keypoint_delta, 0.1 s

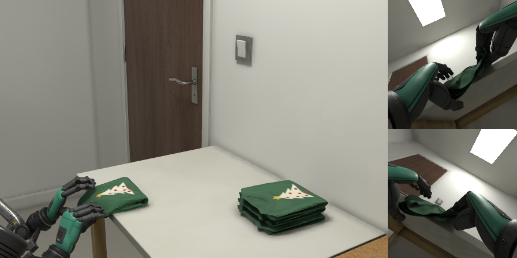R -264 590 1097, 67 -1 74, -9 -99 7, 1, tips 14 35 125, 21 51 126, 2 50 127, -12 47 122, -28 49 109. L -299 603 1200, 98 0 20, -2 99 11, 77, tips 15 -1 124, 21 -93 125, 4 -92 125, -12 -93 122, -27 -93 108. Base. Camera 593, 0 30 95, 100 -1 0

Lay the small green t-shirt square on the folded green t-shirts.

R500500500500496500500505500t505539481i499478489m503487493r500500500l500500500 L498498499t500500500i500500500m500500500r500500499l500498500 B500500500
